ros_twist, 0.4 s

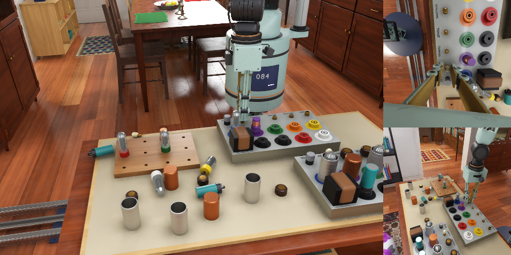R 525 -221 93, 1 0 -100, 98 -17 1, 24. Base. Camera 1454 -517 617, -85 11 -52, 15 99 -3

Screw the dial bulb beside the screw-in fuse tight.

twist: {linear: {x: 0.000, y: -0.001, z: 0.000}, angular: {x: 0.00, y: 0.02, z: 1.54}}
gripper: {position: 0.024}
cmd_vel: {linear: {x: 0.000, y: 0.000}, angular: {z: 0.000}}
